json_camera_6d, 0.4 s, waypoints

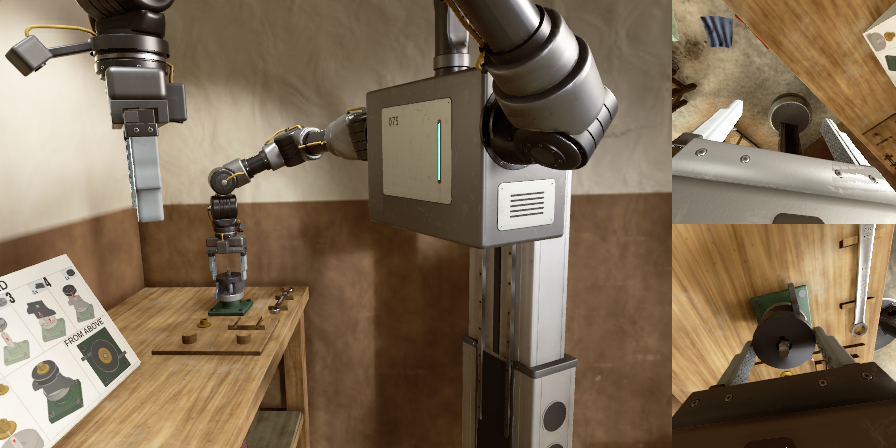R -322 155 1464, 4 99 16, 100 -2 -9, 80. L -188 -22 481, 4 99 16, -42 -13 90, 110. Base. Camera 489, -4 -99 -16
{"right": {"position": [-0.322, 0.155, 1.464], "rotation": [0.085, -0.167, 0.982, 0.996, -0.022, -0.090], "gripper": 0.080}, "left": {"position": [-0.188, -0.022, 0.481], "rotation": [-0.908, 0.100, -0.407, -0.418, -0.133, 0.899], "gripper": 0.110}, "base": [0.000, 0.000, 0.000]}

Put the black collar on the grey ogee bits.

{"right": {"position": [-0.322, 0.154, 1.462], "rotation": [0.100, -0.170, 0.980, 0.994, -0.015, -0.104], "gripper": 0.097}, "left": {"position": [-0.188, -0.022, 0.480], "rotation": [-0.908, 0.100, -0.407, -0.418, -0.134, 0.899], "gripper": 0.110}, "base": [0.000, 0.000, 0.001]}
